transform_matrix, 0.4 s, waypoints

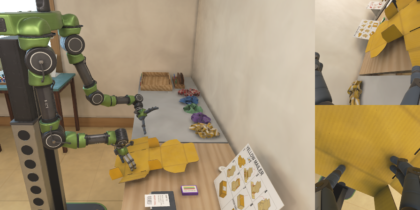R 418 -38 839, 31 0 -95, 58 -79 19, 104, tips 0 -61 145, 12 60 147, -12 60 146. L 567 274 977, 63 -77 -11, -38 -18 -91, 126, tips 0 103 126, 12 -102 129, -12 -101 129. Base. Camera 535 -1234 1739, 4 92 -39, 100 -3 3
right matrix: 0.755 0.579 0.308 0.418 0.608 -0.794 0.000 -0.038 0.245 0.187 -0.951 0.839; gripper: 0.104; thumb: 0.000 -0.061 0.145; index: 0.012 0.060 0.147; middle: -0.012 0.060 0.146
left matrix: -0.681 -0.379 0.626 0.567 -0.609 -0.181 -0.772 0.274 0.406 -0.908 -0.108 0.977; gripper: 0.126; thumb: 0.000 0.103 0.126; index: 0.012 -0.102 0.129; middle: -0.012 -0.101 0.129
base: 0.000 0.000 0.000

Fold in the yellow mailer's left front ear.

right matrix: 0.756 0.574 0.313 0.419 0.607 -0.794 -0.010 -0.039 0.243 0.198 -0.950 0.836; gripper: 0.102; thumb: 0.000 -0.058 0.147; middle: -0.012 0.059 0.147
left matrix: -0.678 -0.383 0.627 0.568 -0.612 -0.177 -0.770 0.299 0.406 -0.907 -0.114 0.926; index: 0.012 -0.103 0.129; middle: -0.012 -0.103 0.128
base: 0.000 -0.001 0.000
